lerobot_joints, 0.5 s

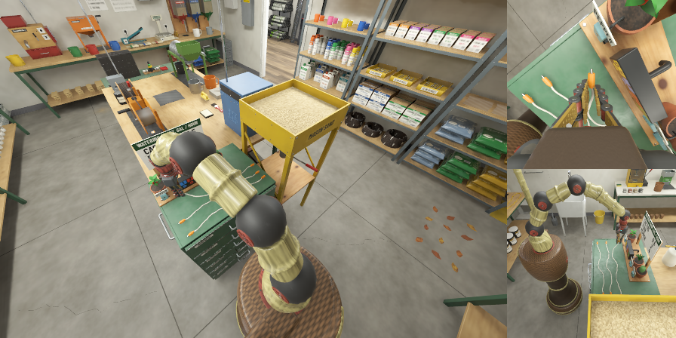R joints -11 33 28 70 0 49 -48, 702 127 92, -1 0 -100, 85 -52 -1, 11. Torso joints 438. Base. Camera 43 145 906, 50 -42 -76, -63 -77 1
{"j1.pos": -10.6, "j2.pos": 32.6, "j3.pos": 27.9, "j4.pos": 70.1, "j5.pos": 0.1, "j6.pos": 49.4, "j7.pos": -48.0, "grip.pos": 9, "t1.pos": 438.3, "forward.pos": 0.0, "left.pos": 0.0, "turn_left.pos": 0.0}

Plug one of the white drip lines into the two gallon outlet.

{"j1.pos": -8.1, "j2.pos": 31.1, "j3.pos": 28.7, "j4.pos": 71.9, "j5.pos": -0.3, "j6.pos": 48.2, "j7.pos": -27.9, "grip.pos": 0, "t1.pos": 438.3, "forward.pos": 0.1, "left.pos": 0.0, "turn_left.pos": 0.0}
